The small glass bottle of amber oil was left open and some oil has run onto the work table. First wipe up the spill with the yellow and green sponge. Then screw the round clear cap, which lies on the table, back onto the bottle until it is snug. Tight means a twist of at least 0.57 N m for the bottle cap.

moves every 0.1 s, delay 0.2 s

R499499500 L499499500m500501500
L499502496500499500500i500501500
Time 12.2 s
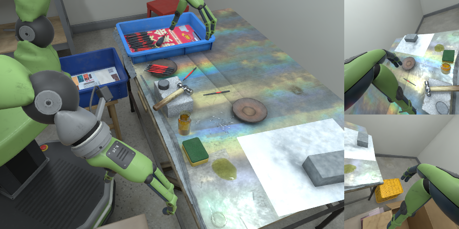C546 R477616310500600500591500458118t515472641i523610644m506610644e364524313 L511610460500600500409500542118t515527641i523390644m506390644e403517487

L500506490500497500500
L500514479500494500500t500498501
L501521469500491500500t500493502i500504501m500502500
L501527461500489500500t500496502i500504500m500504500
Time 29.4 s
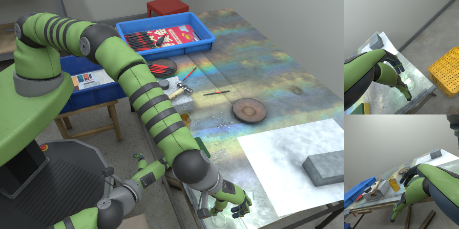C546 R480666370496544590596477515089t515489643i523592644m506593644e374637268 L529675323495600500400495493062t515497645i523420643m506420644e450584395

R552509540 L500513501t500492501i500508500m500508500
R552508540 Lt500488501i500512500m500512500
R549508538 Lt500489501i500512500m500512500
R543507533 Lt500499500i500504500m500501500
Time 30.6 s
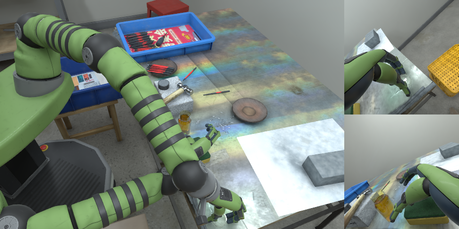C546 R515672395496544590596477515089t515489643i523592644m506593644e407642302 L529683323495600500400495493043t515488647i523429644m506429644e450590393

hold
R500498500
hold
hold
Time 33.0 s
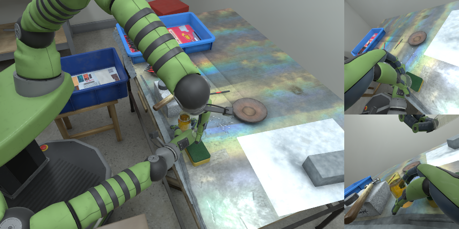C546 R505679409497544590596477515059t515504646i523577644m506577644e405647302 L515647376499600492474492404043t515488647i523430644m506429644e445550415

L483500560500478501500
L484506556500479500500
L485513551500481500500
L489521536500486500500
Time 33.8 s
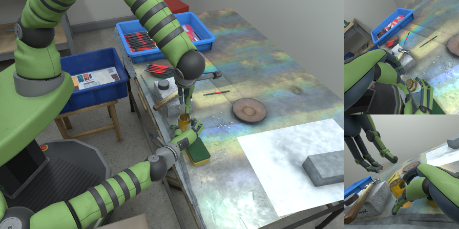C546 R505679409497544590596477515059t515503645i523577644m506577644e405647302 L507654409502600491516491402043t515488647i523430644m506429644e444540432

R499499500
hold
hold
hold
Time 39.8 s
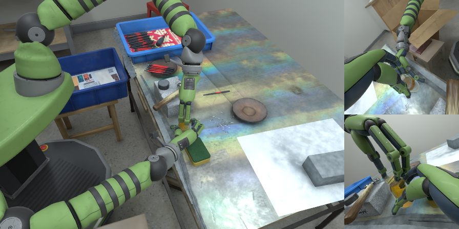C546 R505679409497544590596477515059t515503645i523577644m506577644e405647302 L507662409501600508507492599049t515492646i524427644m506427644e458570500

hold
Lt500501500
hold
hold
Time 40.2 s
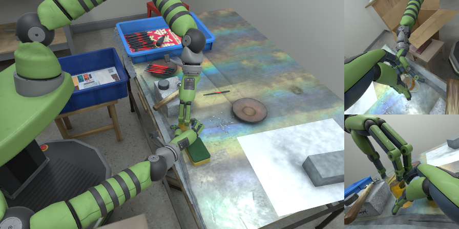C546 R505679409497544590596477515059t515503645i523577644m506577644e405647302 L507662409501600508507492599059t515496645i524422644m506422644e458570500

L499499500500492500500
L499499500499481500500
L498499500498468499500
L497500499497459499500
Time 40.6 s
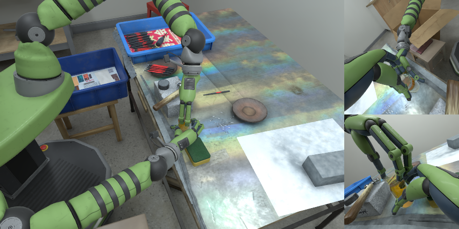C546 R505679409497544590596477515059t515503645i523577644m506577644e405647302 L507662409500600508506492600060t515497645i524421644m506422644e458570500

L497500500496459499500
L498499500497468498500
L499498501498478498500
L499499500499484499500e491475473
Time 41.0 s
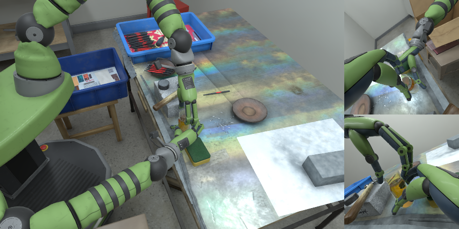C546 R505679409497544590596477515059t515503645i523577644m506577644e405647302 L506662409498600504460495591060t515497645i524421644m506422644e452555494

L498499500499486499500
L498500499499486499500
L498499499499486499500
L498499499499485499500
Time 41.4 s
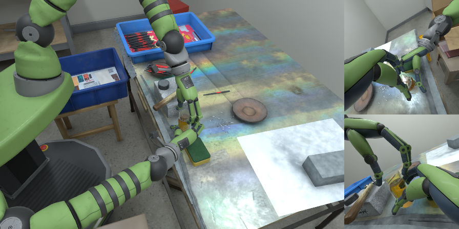C546 R505679409497544590596477515059t515503645i523577644m506577644e405647303 L506662409498600502442497581060t515497645i524421644m506422644e447544485

L498499500500485499500
L498498500500485499500
L500497500500484499500
L500498500500484499500e486487452
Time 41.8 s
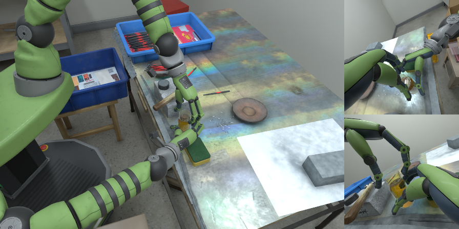C546 R505679409497544590596477515059t515503645i523577644m506577644e405647302 L506663408498600501430498571060t515497645i524421644m506422644e443535470

L500499500500483499500
L499499500501484499500e488493458
L499499500501484499500
L499499500501483499500
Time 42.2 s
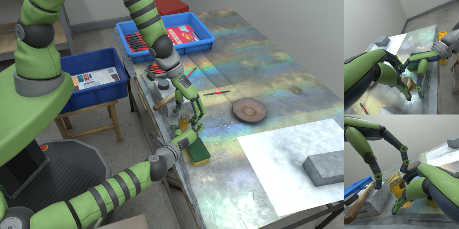C546 R505679409497544590596477515059t515503645i523577644m506577644e405647302 L506662408499600499416499554060t515497645i524421644m506422644e438530454

L499500499501478499500
L499499499501477499500
L499498499501483499500
hold
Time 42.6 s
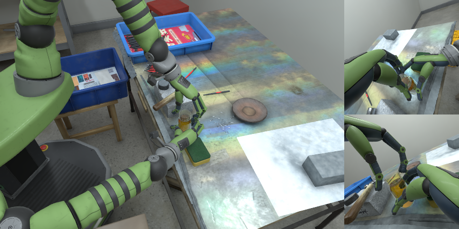C546 R505679409497544590596477515059t515503645i523577644m506577644e405647303 L506662408499600500406500534060t515497645i524421644m506422644e433528439

hold
hold
L499500500500500500500
hold
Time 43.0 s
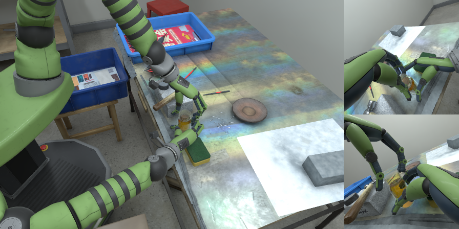C546 R505679409497544590596477515059t515503645i523577644m506577644e405647303 L506662408500600500403500524060t515497645i524421644m506422644e428528429

L499499500
Rt499506501i501495499m500497499 Lt500496500i499504500m500504500
Rt499515503i500489498m500494499 L499499499t500491501i499510500m500510500
Rt500525503i499484496m500491498 Lt500488501i500512500m500512500
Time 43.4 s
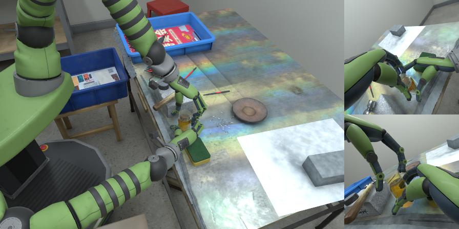C546 R505679409497544590596477515059t515503645i523577644m506577644e405647302 L506662408500600500403500524060t515497645i524422644m506422644e428528428

Rt500525502i498483496 Lt500496501i500504500m500503500
Rt501524501i498481495m499489497 Lt500492501i499503498m500501498
Lt501482502i499509497m500504497
Rt501522501 Lt501473501i498515495m500508497
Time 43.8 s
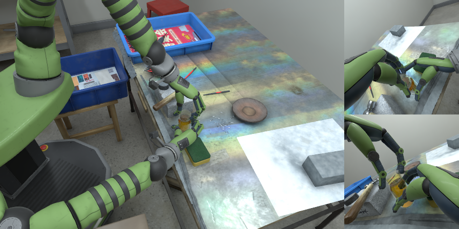C546 R505679409497544590596477515053t514509647i523576644m506577644e405647302 L506662408500600500403500524046t515491646i523429644m506428644e428528428

hold
Lt502474500i498517495m500511497
hold
hold
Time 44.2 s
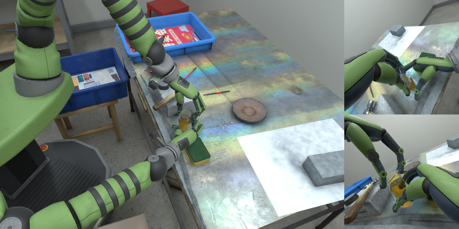C546 R505679409497544590596477515052t514510648i523576644m505576644e405647302 L506662408500600500403500524043t514487647i523430643m506428644e428528428

hold
L500500500500502500500
L499502501500510500500
L499503501500518500500
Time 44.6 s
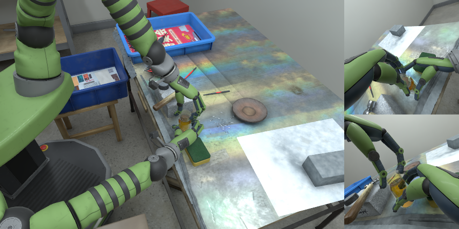C546 R505679409497544590596477515052t514510648i523576644m505576644e405647302 L506662408500600500403500524042t514487646i523430643m506428644e428528428

L499504502499524500500
L499505501499525500500
L499506501499524500500
Rt502521500 L499507501500523500500
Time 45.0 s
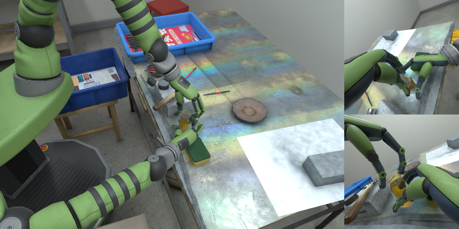C546 R505679409497544590596477515052t514510648i523576644m505577644e405647302 L506662408500600500409500543043t515487646i523430643m506428644e433528439

L499507501500521500500
L499507501500520500500t501473501
L499507501499518500500
L499507501499518501500
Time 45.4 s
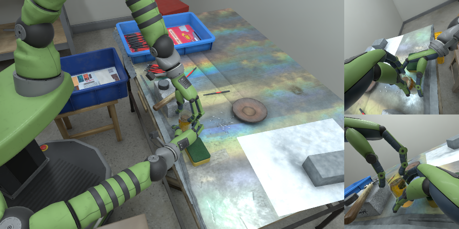C546 R505679409497544590596477515053t514508647i523576644m505577644e405647303 L506662408500600501424500564043t515488646i523430643m506428643e439531458

L499507502499517501500
L499507502500517501500e518535552
L499507502500519500500e517538548
L499507501500523500500e517543546
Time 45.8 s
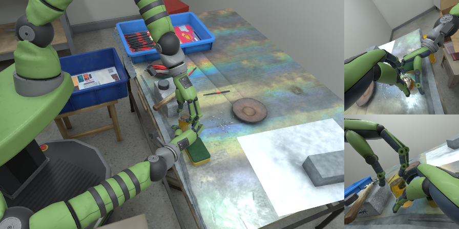C546 R505679409497544590596477515054t514508647i523576644m505577644e405647302 L506663408500600500438500579043t514488647i523431643m506429643e445539477

L499507501499525501500
Rt503522502 L500506501499526501500
L500506502499526501500
L500506502499525500500
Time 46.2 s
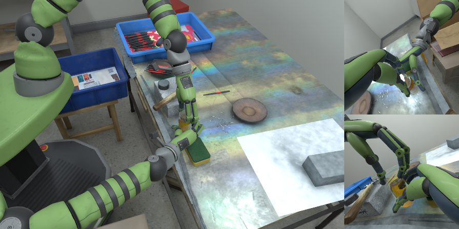C546 R505679409497544590596477515054t514508647i523576644m505577644e405647302 L506663408501600501457499590043t514488647i523431643m506429643e450551492

L499506502499524500500
L499506501500523500500
R499499501500499500500 L499506501500522501500
L499507501500521501500
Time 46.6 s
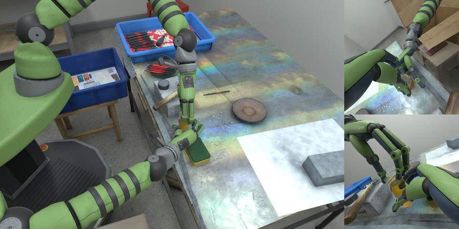C546 R505679409497544590596476515052t515509648i523576644m505576644e405647302 L506663409501600500488500599043t517488647i523431643m506430643e454565502

L498507501500518501500
L498506501500514500500
Rt500521501m501491499 L498506501500510500500t494472500i499515496m501508498
L499506501500509500500
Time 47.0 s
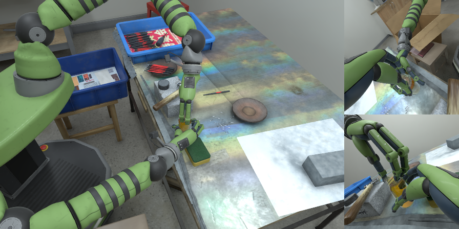C546 R505679409498544590596476514052t516509648i523576644m505576643e405647302 L507663409500600500509500600042t520488647i522431643m505430643e457574504

L499506500500508500500
L499507500500509500500t492473500
L499507500500509500500
L499507500500509501500
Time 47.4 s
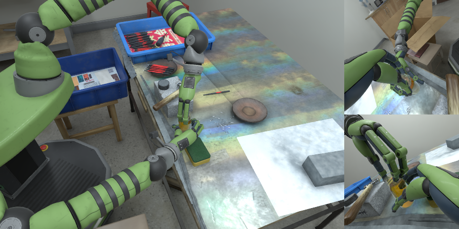C546 R505679409498544590596476514052t516509648i523576644m506575644e405647302 L507663409500600500518500598042t520487647i522431643m506430643e458577504

Rt499520500i499481496 L499506500500509501500t496473500
L499507500500509500500
L499506500500509500500
L499506500500508500500
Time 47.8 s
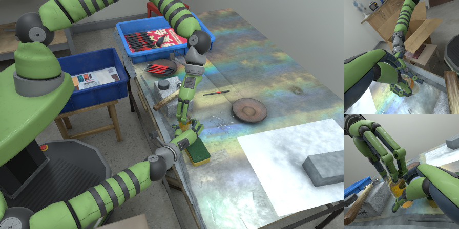C546 R505679409498544590596476514052t516508647i523576644m506575644e405647302 L507663409500600500525500597042t520487647i522431643m506430643e460579503

L499506500500507500500
L499506500500506500500
R499499500500500500500 L499499500500499500500
hold
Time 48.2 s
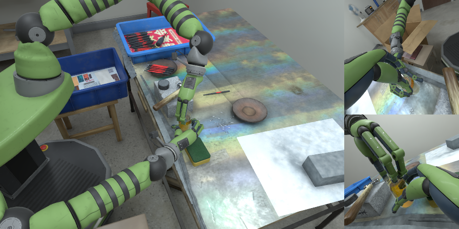C546 R505679409498544590596476514054t516507647i523576644m506575644e405647302 L507663409500600500532500595041t523487647i522431643m506430643e461581502

hold
hold
L498500499500502500500
L499499500500500500500
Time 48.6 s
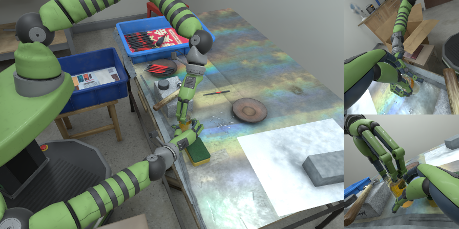C546 R505679409499544590596477512054t516507647i523576644m506575644e405647302 L507662409500600500529500596041t522486647i522430643m506430644e460580503

Rt498522501i499482496
hold
hold
Rt498518501i499484497m500493498 Lt496479500i500514496m500508497
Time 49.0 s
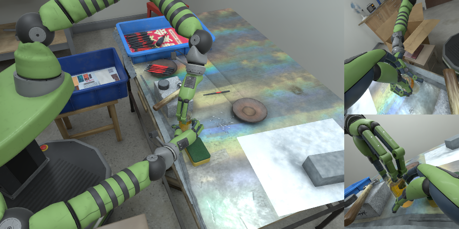C546 R505679409499544590596477513054t516507647i523576644m506575645e405647302 L507662409500600500528500596041t522486647i522430644m506429644e460579503

Rt499507501i500493499m500497499 Lt498491501i500506499m500503499
Rt500499500i500501500m500501500 Lt500501500i500499500m500499500
Rt500499500i500501500
Rt500499500i500502500m500502500 Lt499501500i500499500m500498500
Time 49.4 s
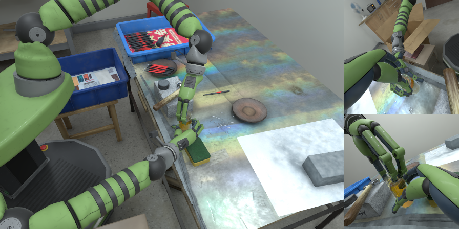C546 R505679409499544590596477513055t515506646i523577644m506576645e405647302 L507662409500600500528500596042t523486647i522430644m505429644e460579503

Rt500499500i500502500m500502500 Lt499502500i500498500m500498500
Rt500496500i500504500m500505500 L499499499t499505500i500496500m500496500
Rt500489498i500509500m500510500 Lt495510499i500492500m500494500
Rt500486497i500513500m500513499 Lt494509499i501494500
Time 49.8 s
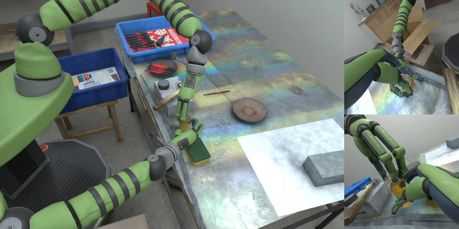C546 R505679409498544590596477514061t516504646i523580644m506579645e405647302 L507662409500600500529500596047t522489647i522427644m505426644e460579503

Ri500509500 Lt495505499
Lt497501499
Lm501500499
hold
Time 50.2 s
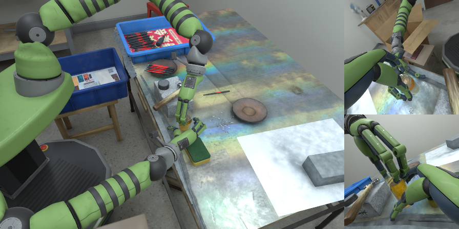C546 R505679409498544590596477514087t516490644i523592644m506592644e405647302 L507662409500600500529500596062t516498646i523421644m505421644e460580503

hold
hold
hold
hold
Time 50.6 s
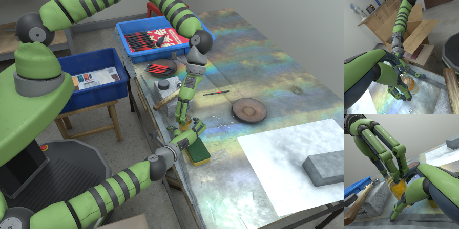C546 R505679409498544590596477514088t515489643i523592644m506593644e405647302 L507662409500600500529500596062t515498645i523421644m506421643e460580503

hold
L499498500t499501500i500499500m500498501
L498489500500502500500
L498476500t500502500i500498500m500498500
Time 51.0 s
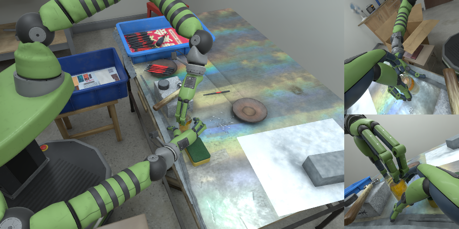C546 R505679409498544590596477514088t515489643i523592644m506593644e405647302 L507662409500600500529500596062t515498645i523420644m506421643e460580503

L498461504500498500500t500503500i500497500m500498500
R499498499 L497452510500493500500i500498500
R505496491 L495450519500487500500t500502499i500498500m500498500
R512491481 L493452527500482500500
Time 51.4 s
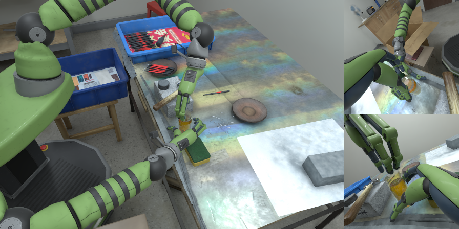C546 R505679409498544590596477514088t515489643i523592644m506593644e405647302 L507654410500600500529500596067t515501645i523418644m507418644e459576503

R521482469 L492457533500478500500
R526472462 L492462535500476500500e456460521
R528465459 L492469532500479500500
R528462459 L494475526500483500500
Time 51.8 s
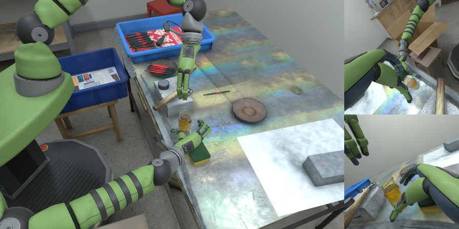C546 R510676403498544590596477514088t515489643i523592644m506593644e405646302 L505638419500600500508500600070t515502645i523417644m507416644e448562509

R523467466 L495484516500489500500
R517474474
R510484484 L498497502
hold
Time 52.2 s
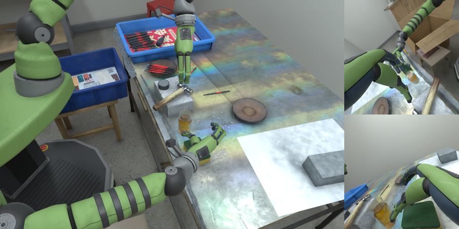C546 R518665391498544590596477514088t515489643i523592644m506593644e408639301 L503631427501600500490500599070t515502645i523417644m507416644e435551514

hold
hold
hold
hold
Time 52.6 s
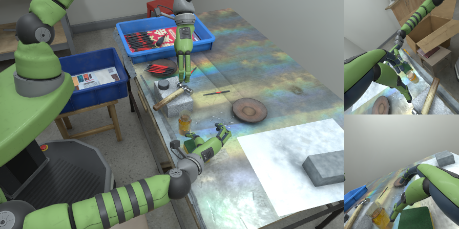C546 R521662387498544590596477514088t515489643i523592644m506593644e409636301 L503630428500600500488500599070t515502645i523417644m507416644e434551514

hold
hold
hold
hold
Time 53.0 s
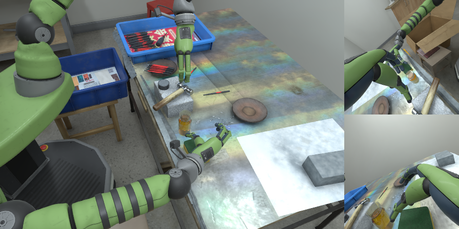C546 R521662387498544590596477514088t515489643i523592644m506593644e409636301 L503630428500600500488500599070t515502645i523417644m507416644e434551514

hold
hold
hold
hold
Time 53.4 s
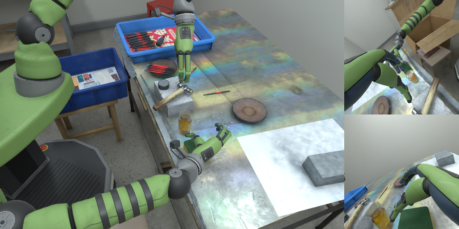C546 R521662387498544590596477514088t515489643i523592644m506593644e409636301 L503630428500600500488500599070t515502645i523417644m507416644e434551514

hold
hold
hold
hold
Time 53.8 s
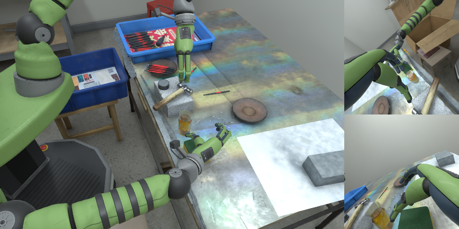C546 R521662387498544590596477514088t515489643i523592644m506593644e409636301 L503630428500600500488500599070t515502645i523417644m507416644e434551514

done
